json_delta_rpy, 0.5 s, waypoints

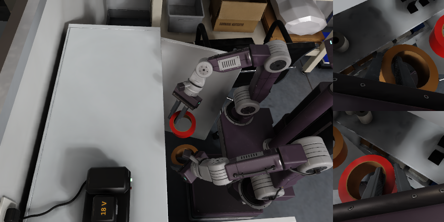R 395 -101 203, 38 38 -84, 71 -70 0, 25. L 395 100 203, 38 -39 -84, -71 -70 0, 26. Camera 529 431 1147, -9 -51 -85, -100 4 8

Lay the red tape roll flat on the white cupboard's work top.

{"right": {"position": {"x": 2.0, "y": -5.3, "z": 113.2}, "rotation": {"roll": 0.9, "pitch": -0.4, "yaw": -0.7}, "grip": 0.01}, "left": {"position": {"x": -0.5, "y": 0.2, "z": 100.9}, "rotation": {"roll": -0.1, "pitch": 0.0, "yaw": 0.0}, "grip": 0.00}}
